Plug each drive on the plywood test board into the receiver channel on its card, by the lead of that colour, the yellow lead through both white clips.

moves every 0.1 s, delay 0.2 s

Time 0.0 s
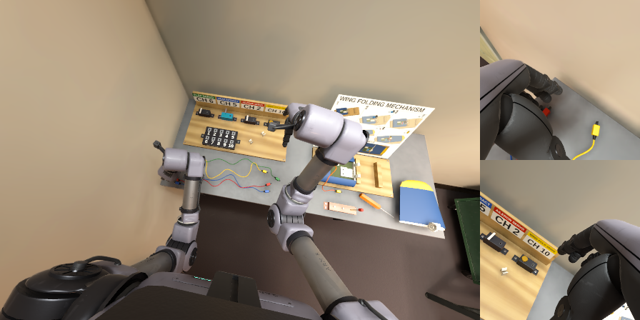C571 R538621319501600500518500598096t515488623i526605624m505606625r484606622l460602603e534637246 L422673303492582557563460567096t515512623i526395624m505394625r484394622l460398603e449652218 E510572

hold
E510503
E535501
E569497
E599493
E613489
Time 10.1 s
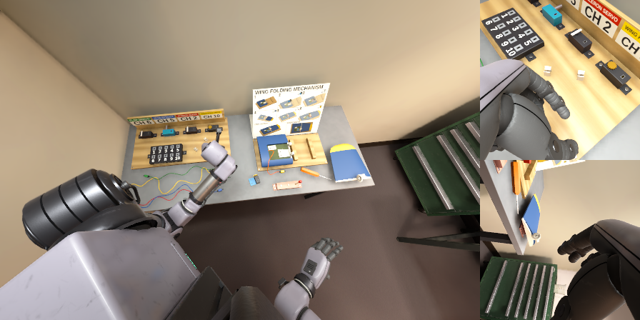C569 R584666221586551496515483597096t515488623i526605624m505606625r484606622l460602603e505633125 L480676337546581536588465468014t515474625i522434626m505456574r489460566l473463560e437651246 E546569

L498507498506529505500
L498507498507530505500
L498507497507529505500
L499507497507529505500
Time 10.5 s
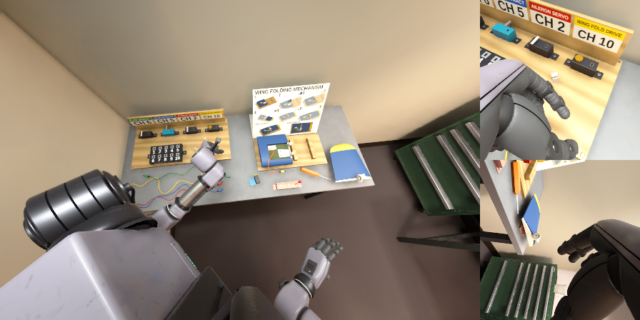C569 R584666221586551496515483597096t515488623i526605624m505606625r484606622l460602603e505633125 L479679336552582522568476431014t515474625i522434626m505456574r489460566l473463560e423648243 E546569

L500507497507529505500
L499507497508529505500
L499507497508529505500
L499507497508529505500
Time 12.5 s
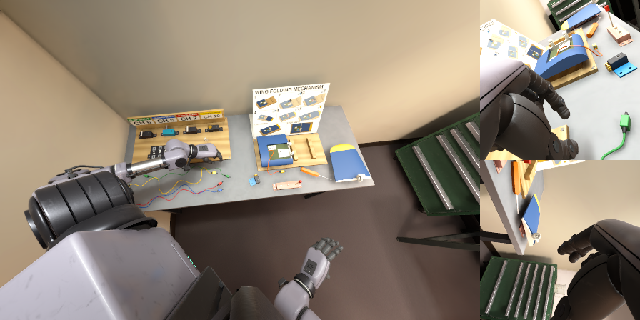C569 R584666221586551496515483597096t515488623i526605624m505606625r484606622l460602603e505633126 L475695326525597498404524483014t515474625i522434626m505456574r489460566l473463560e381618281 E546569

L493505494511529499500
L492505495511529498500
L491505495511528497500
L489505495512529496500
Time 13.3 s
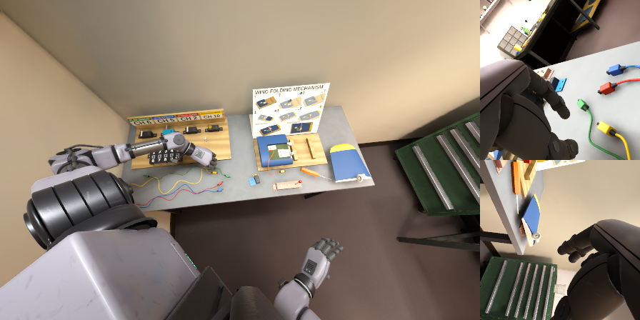C569 R584666221586551496515483597096t515488623i526605624m505606625r484606622l460602603e505633126 L468698323535593507424524560014t515474625i522434626m505456574r489460566l473463560e383614293 E546569

L486504497511528493500
L487505496510527492500
L487505497510527492500
L488504497510525492500
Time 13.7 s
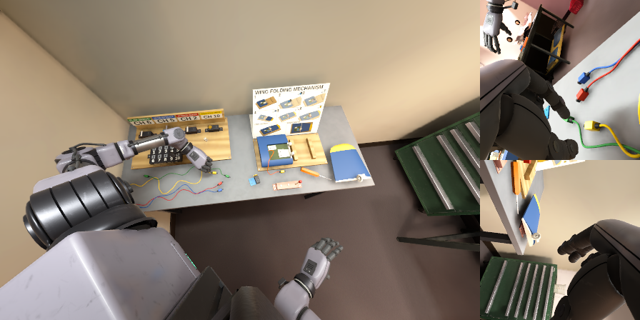C569 R584666221586551496515483597096t515488623i526605624m505606625r484606622l460602603e505633126 L463700321548588505456519588014t515474625i522434626m505456574r489460566l473463560e385616295 E546569

L489503498509523493500
L491502499507517494500
L495502499504511497500
L497501499502505499500
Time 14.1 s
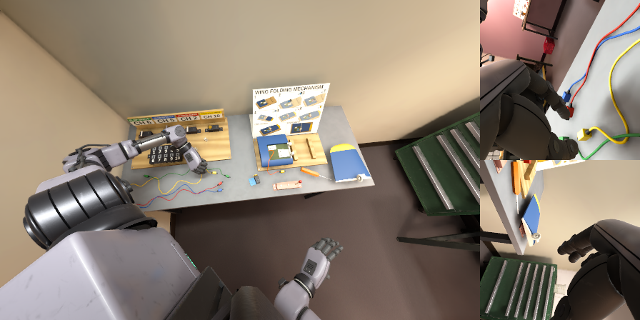C569 R584666221586551496515483597096t515488623i526605624m505606625r484606622l460602603e505633126 L459701320558581498488511599014t515474625i522434626m505456574r489460566l473463560e388618295 E546569

hold
hold
hold
L504503499500500499500
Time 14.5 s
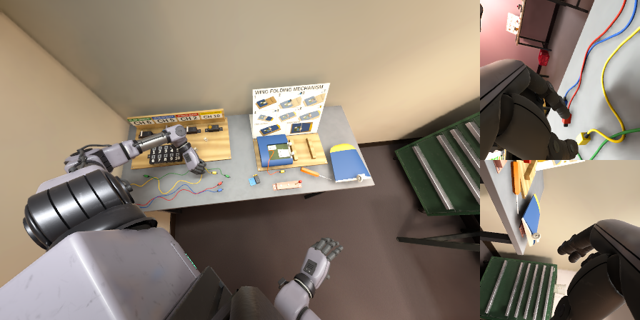C569 R584666221586551496515483597096t515488623i526605624m505606625r484606622l460602603e505633126 L458701320559581497493509599014t515474625i522434626m505456574r489460566l473463560e388618295 E546569

L509507497500501498500
L517513495500501496500
L522518493499501495500
L525522492500501495500
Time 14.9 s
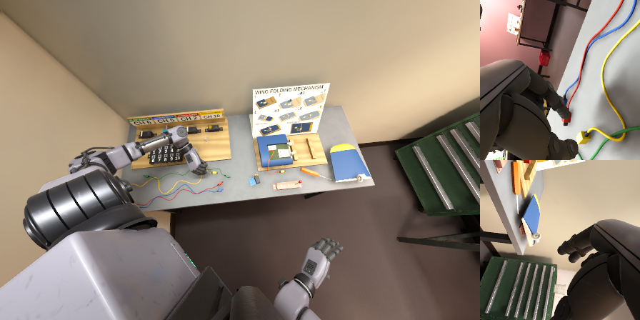C569 R584666221586551496515483597096t515488623i526605624m505606625r484606622l460602603e505633126 L461704319561579496494509599014t515474625i522434626m505456574r489460566l473463560e391623292 E546569

L523522493500501495500
L516519495500501497500
L509515498
L504510499500500499500
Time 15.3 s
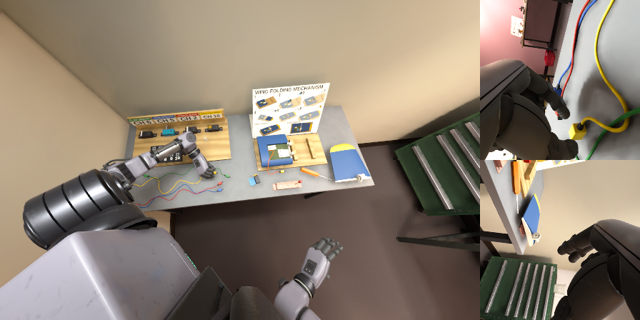C569 R584666221586551496515483597096t515488623i526605624m505606625r484606622l460602603e505633126 L471713315566575495496510599014t515474625i522434626m505456574r489460566l473463560e402634287 E546569

L502507500i500499500
hold
hold
Lt501500500
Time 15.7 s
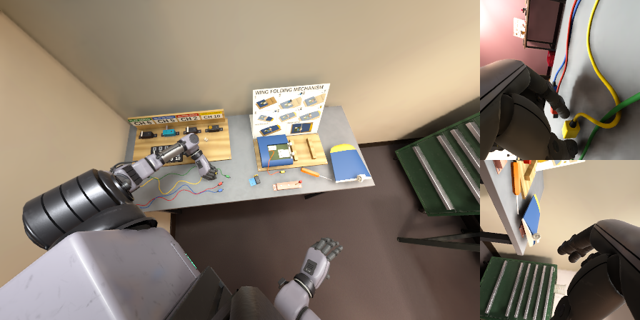C569 R584666221586551496515482597096t515488623i526605624m505606625r484606622l460602603e505633126 L471714315567574494497511599014t514474624i522434625m505456574r489460566l473463560e404636287 E546569

hold
L501505499
L501502499
L500498499i500499501
L497497501
L494498502
L494500502i500501500
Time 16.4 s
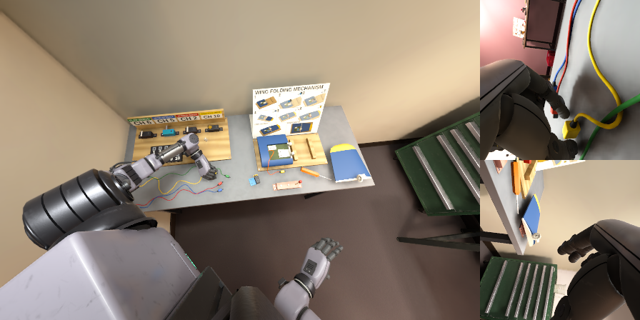C569 R584666221586551496515483597096t515488623i526605624m505606625r484606622l460602603e505633125 L471713315567574494496511599014t515474625i522433626m505456574r489460566l473463560e403635287 E546569

L496502501
hold
hold
L500501500
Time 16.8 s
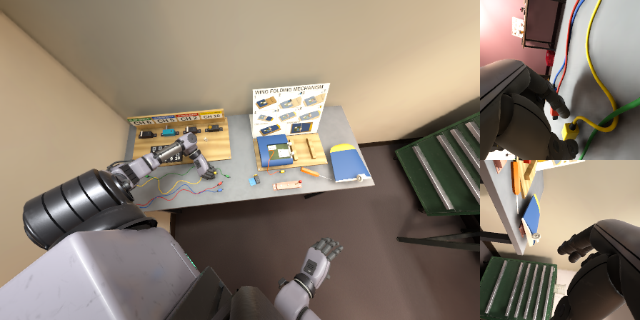C569 R584666221586551496515483597096t515488623i526605624m505606625r484606622l460602603e505633125 L469713316567574495496510599014t515474625i522433626m505456574r489460566l473463560e402634287 E546569

hold
Lt500498500i500503500
Lt500495500i500506500
Lt500495500
Lt500495500i500508499
Lt500495500i499509499
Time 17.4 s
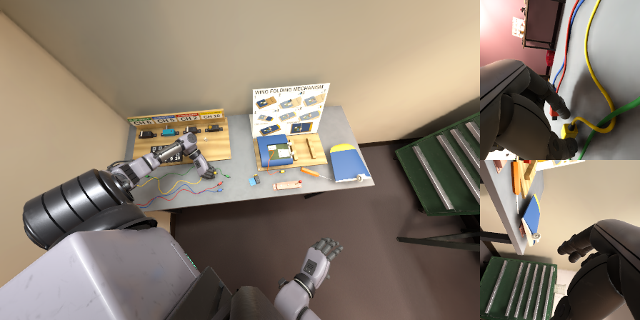C569 R584666221586551496515483597096t515488623i526605624m505606625r484606622l460602603e505633126 L469713316567574494496511599009t515470625i522435627m505456574r489460566l473463560e402634287 E546569

Lt500495500i499508499
Lt499495500i499508499
Lt500495500i499508499
Lt500499500
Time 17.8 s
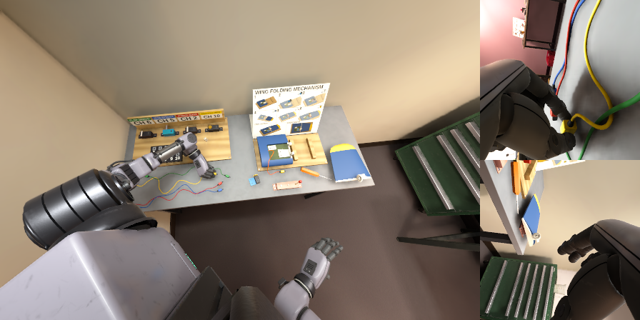C569 R584666221586551496515483597096t515488623i526605624m505606625r484606622l460602603e505633126 L469713316567574494496511599001t515465625i522440627m505456574r489460566l473463560e402634287 E546569

Lt501494498i499510497r500500499l500500499
Lt502488495i499516493m500500497r500500497l500500498
Lt502482493i498520491l500500497
Lm500500497r500500497
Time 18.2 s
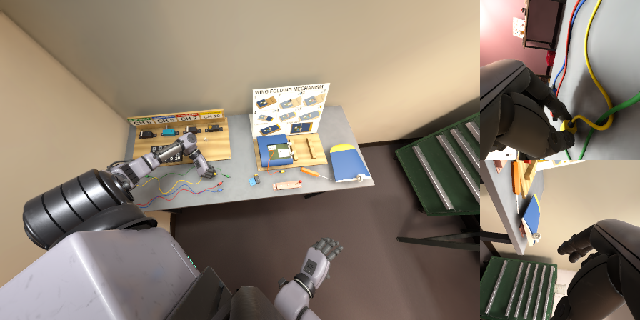C569 R584666221586551496515483597096t515488623i526605624m505606625r484606622l460602603e505633126 L469713316567574494496511599000t514463624i521443626m505456572r489460565l473463558e402634287 E546569

Lt504483494m500500497r500500497l500500498
Li498519491m500500497l500500498
Lm500500497r500500497l500500498
hold
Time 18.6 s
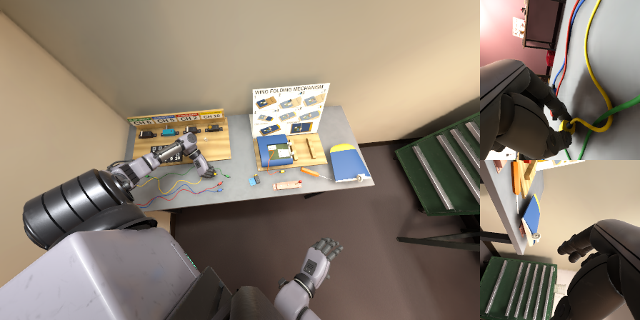C569 R584666221586551496515483597096t515488623i526605624m505606625r484606622l460602603e505633126 L469713316567574494496511599000t513463624i521443626m505456569r489460561l473463555e402634287 E546569

L500500501i498519492m500500497r500499497l500499498
L500497501
L500492501
L499485504501498500500t506488497i499514495m500500497r500499498l500499498
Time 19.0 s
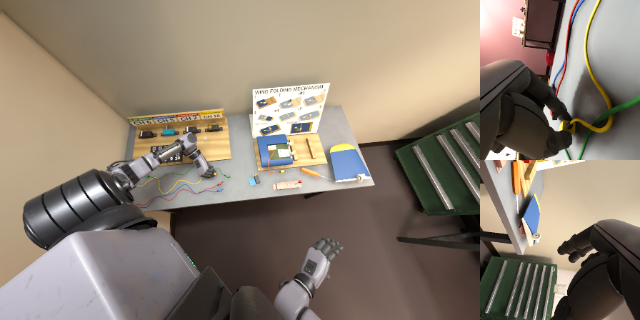C569 R584666221586551496515483597096t515488623i526605624m505606625r484606622l460602603e505633126 L469712316567574495496510599000t513463624i521443626m505456566r488459558l473462553e402634287 E546569

L497479509501495500500t505493498i499510497m500499498
L496476515500490500500t505492498
L495475521499486499500l500499499
L494475526500484498500t503490497i499511496r500499500
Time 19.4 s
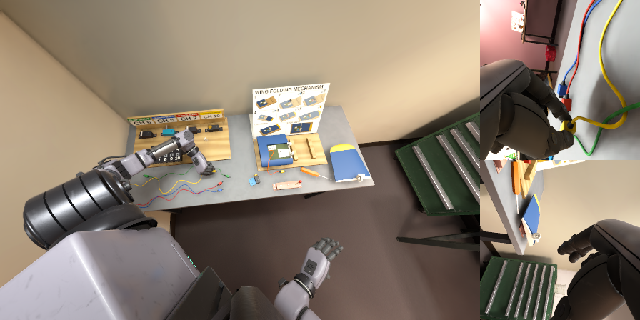C569 R584666221586551496515483597096t515488623i526605624m505606625r484606622l460602603e505633125 L468704321567574502486510599000t515464625i521443626m505456563r488458556l473461552e394627291 E546569

L493476529500482498500t503488496i499513495
L493480529500482498500t503486495i499514494
L494484529500482498500t503484495i499516494r500500499
L494489530501481498500t503483494i499517493m500499499
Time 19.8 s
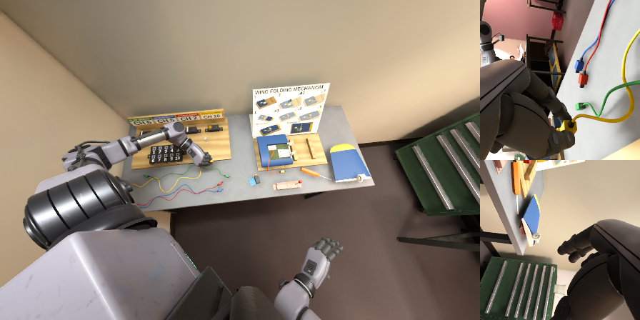C569 R584666221586551496515482597096t515488623i526605624m505606625r484606622l460602603e505633125 L466695331566573516466510593000t515464624i521443626m505455563r488457556l472460551e386613299 E546569

L494494529501482499500t503485495i499516494
L494497526500483499500t503487496i499514494
L495498523500485499500t503492497i499510496
L496499517500489499500
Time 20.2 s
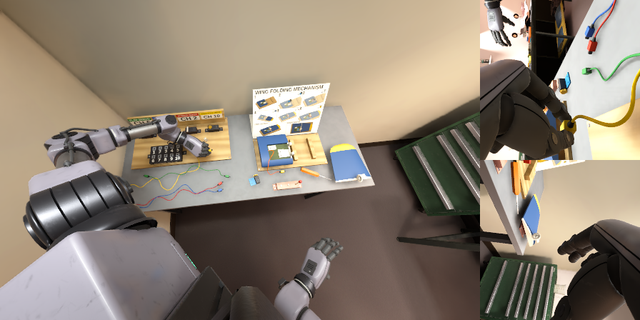C569 R584666221586551496515483597096t515488623i526605624m505606625r484606622l460602603e505633125 L464692344561572533443511582000t515464624i521443626m505455562r488457556l472460551e383605303 E546569

L498500511501493499500t503491497m500501501r500500501
L499500505
hold
L500500500
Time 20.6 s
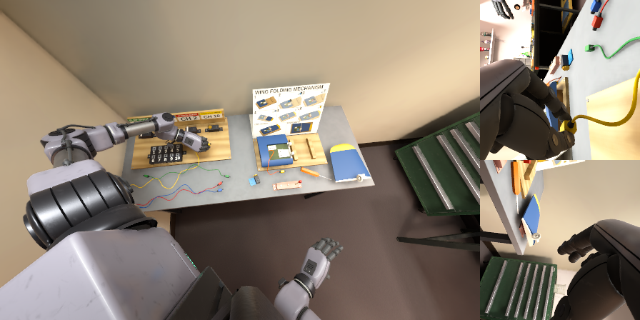C569 R584666221586551496515483597096t515488623i526605624m505606625r484606622l460602603e505633126 L462692349558571540434511575000t515465624i521443626m505455563r488457556l472460551e383604304 E546569

hold
B499500500
B490498500
B476495501
B461492501
B454491501
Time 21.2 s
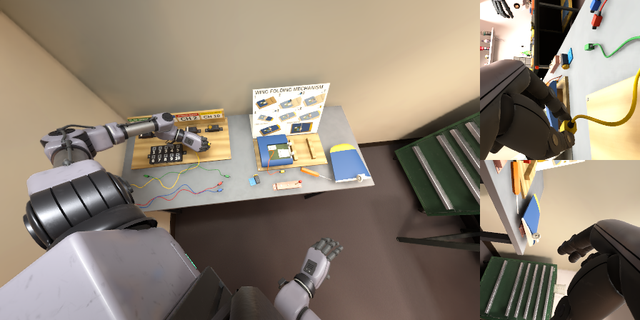C569 R583666220586551496515482597096t515488623i526605624m505606625r484606622l460602603e503633123 L462691349558571540434511575000t515465624i521443626m505455563r488457556l472460551e381604301 E546569

B459492500
B472495500
hold
hold
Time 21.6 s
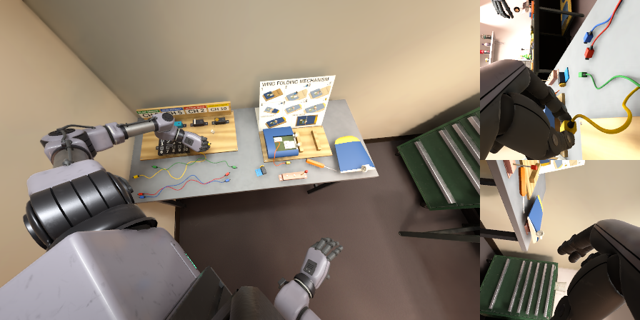C569 R577666215586551496514483597096t515488623i526605624m505606625r484606622l460602603e499633120 L455692343558571540434511574000t515465624i521443626m505455563r488457556l472460551e376604298 E546569

hold
hold
hold
hold
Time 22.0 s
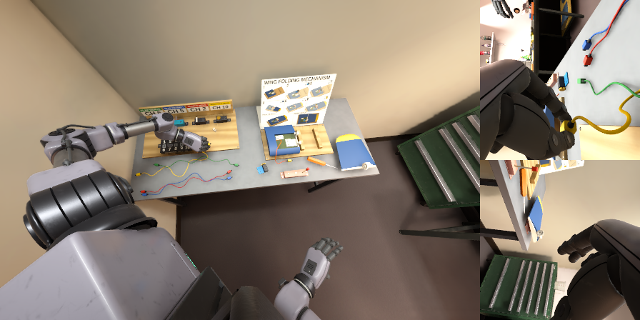C569 R582667221586551497513483598096t515488623i526605624m505606625r484606622l460602603e504634124 L458693348557571541433511574000t515465624i521443626m505455563r488457556l472460551e380605301 E546569

L499500503500498500500
L498501507500496500500
L497502513501493500500
L497503518501490499500
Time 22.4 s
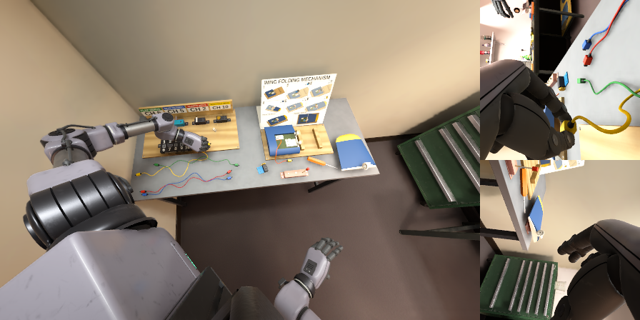C569 R582667221586551497513483598096t515488623i526605624m505606625r484606622l460602603e504634124 L458693349556571542432511572000t515465624i521443626m505455563r488457556l472460551e380605301 E546569

L495504523501488499500
L494506526502486499500
L494510527502485499500
L495513526502484499500t502489497
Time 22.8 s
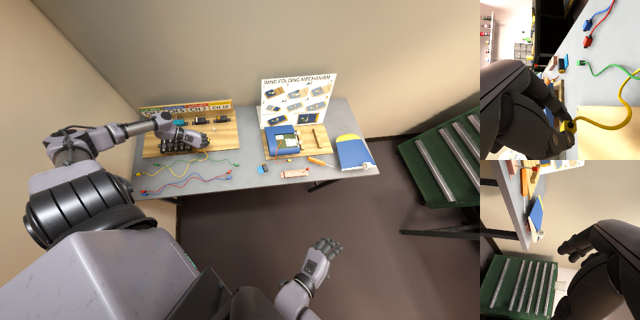C569 R582667221586551497513483598096t515488623i526605624m505606625r484606622l460602603e504634124 L456694357550570550423511562000t515465624i521443626m505455563r488457556l472460551e381607300 E546569

L495514524501486499500t502490497i499509497
L496514520501488499500t502488497i499511496
L497513515501491500500t502490498i499509497
L499509508501494500500t502490497i499510496
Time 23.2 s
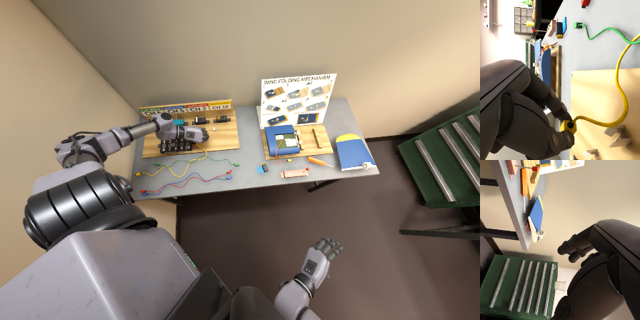C569 R582667221586551497513483598096t515488623i526605624m505606625r484606622l460602603e504634124 L453699367540568561412511546000t515464624i521443626m505455563r488457556l472460551e385615298 E546569

L499504503t502491497
L499501501
Li499510497
hold
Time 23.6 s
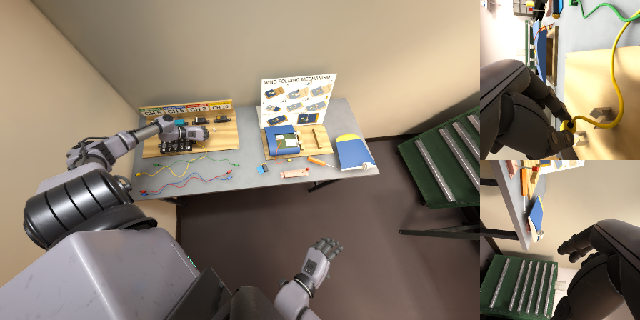C569 R582667221586551497513483598096t515488623i526605624m505606625r484606622l460602603e504634124 L453703371536568565409511539000t514464624i521443626m505455563r488457556l472460551e386617297 E546569

L500500500
L501503500
L501506501499502501500
L502510502499504501500
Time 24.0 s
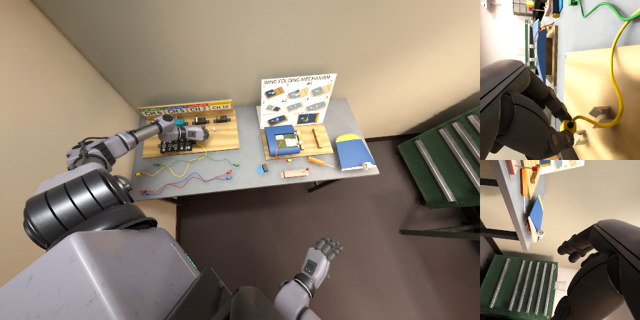C569 R582667221586551497513483598096t515488623i526605624m505606625r484606622l460602603e504634124 L453703371536568565409511539000t514464624i521443626m505455563r488457556l472460551e387618297 E546569

L502513502500505500500
L502515500504503499500
L501514499509502499500
L500511499510501498500
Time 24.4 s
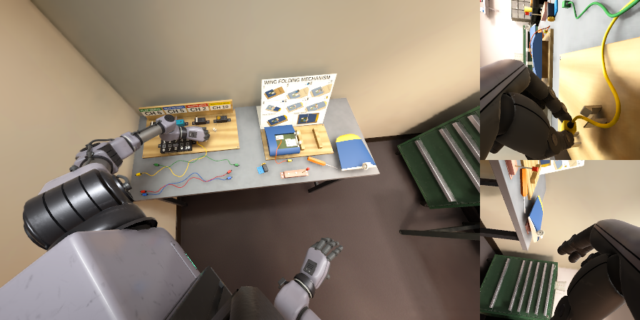C569 R582667221586551497513483598096t515488623i526605624m505606625r484606622l460602603e504634124 L454707371539568563411511544000t514464624i521443626m505455563r488457556l472460551e392623297 E546569

L500508499507500498500
L500504500504499499500
hold
hold
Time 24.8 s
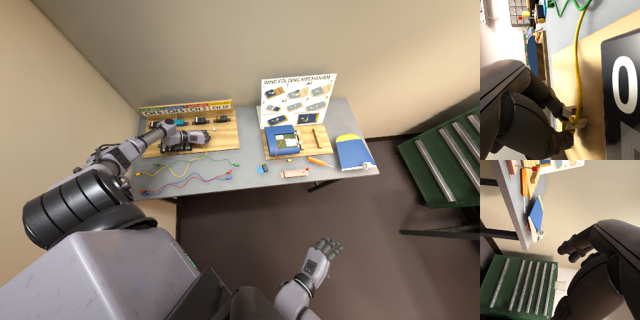C569 R582667221586551497513483598096t515488623i526605624m505606625r484606622l460602603e504634124 L454711371541559570411507545000t514464624i521443626m505455563r488457556l472460551e395626296 E546569

L503500502501501500500
L507500503502502500500t504490497
L514499504502502500500
L520498504502502500500
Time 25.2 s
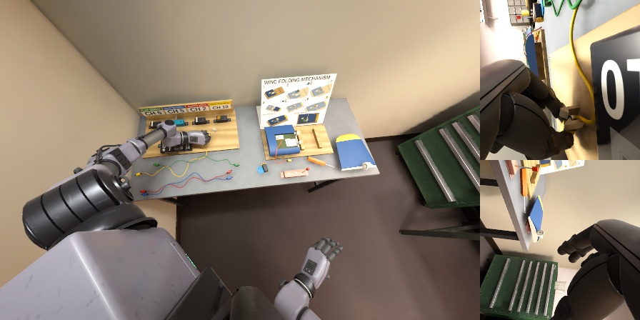C569 R582667221586551497513483598096t515488623i526605624m505606625r484606622l460602603e504634124 L455711372541558571412507546000t514464624i521443626m505455563r488457556l472460551e396627296 E546569

L525498504500502500500
L525499503499501501500
L523498507498500501500
L521498510498499501500
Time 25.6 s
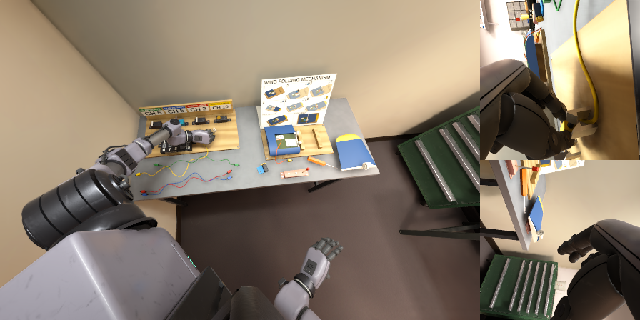C569 R582667221586551497513483598096t515488623i526605624m505606625r484606622l460602603e504634124 L463710373543557570413506549000t515464624i521443626m505455563r488457556l472460551e400630296 E546569

L518496515497498500500
L514494517496497499500
L506491518495497499500
L500489519495497499500
